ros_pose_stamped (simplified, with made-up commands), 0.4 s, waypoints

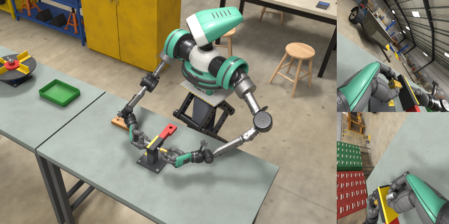R 547 80 109, -24 97 0, 68 17 -71, 13, tips 15 31 124, 23 58 125, 6 59 125, -10 43 56, -22 42 51. L 519 191 111, 23 -97 -1, -97 -23 1, 18, tips 16 -29 124, 24 -61 125, 6 -63 125, -10 -43 56, -22 -42 51. Base. Camera 1394 1057 1482, -53 -52 -66, -71 70 2
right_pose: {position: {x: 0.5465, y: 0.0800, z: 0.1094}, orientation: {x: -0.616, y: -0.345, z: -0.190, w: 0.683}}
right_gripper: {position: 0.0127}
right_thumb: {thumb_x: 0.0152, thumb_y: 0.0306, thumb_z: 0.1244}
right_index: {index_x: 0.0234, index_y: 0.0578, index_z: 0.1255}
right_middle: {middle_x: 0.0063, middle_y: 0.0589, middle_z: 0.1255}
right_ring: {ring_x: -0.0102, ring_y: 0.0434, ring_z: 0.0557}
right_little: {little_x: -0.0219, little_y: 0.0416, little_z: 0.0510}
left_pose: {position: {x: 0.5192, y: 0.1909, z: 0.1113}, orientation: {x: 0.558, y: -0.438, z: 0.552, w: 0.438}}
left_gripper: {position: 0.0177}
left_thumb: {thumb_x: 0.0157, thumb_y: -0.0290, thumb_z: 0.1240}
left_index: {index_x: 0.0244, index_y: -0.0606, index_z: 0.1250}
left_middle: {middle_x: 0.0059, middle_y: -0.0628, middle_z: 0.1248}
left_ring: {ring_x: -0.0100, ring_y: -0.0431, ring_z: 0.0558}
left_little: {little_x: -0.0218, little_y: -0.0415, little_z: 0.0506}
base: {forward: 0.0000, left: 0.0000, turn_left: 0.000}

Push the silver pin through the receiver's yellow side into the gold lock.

right_pose: {position: {x: 0.5463, y: 0.0800, z: 0.1097}, orientation: {x: -0.616, y: -0.345, z: -0.190, w: 0.683}}
right_gripper: {position: 0.0005}
right_thumb: {thumb_x: 0.0169, thumb_y: 0.0480, thumb_z: 0.1188}
right_index: {index_x: 0.0214, index_y: 0.0481, index_z: 0.1217}
right_middle: {middle_x: 0.0059, middle_y: 0.0500, middle_z: 0.1214}
right_ring: {ring_x: -0.0104, ring_y: 0.0429, ring_z: 0.0559}
right_little: {little_x: -0.0214, little_y: 0.0414, little_z: 0.0511}
left_pose: {position: {x: 0.5232, y: 0.1748, z: 0.1120}, orientation: {x: 0.559, y: -0.438, z: 0.552, w: 0.438}}
left_gripper: {position: 0.0032}
left_thumb: {thumb_x: 0.0181, thumb_y: -0.0479, thumb_z: 0.1181}
left_index: {index_x: 0.0225, index_y: -0.0511, index_z: 0.1223}
left_middle: {middle_x: 0.0062, middle_y: -0.0543, middle_z: 0.1211}
left_ring: {ring_x: -0.0101, ring_y: -0.0434, ring_z: 0.0557}
left_little: {little_x: -0.0214, little_y: -0.0415, little_z: 0.0506}
base: {forward: 0.0000, left: -0.0001, turn_left: 0.000}
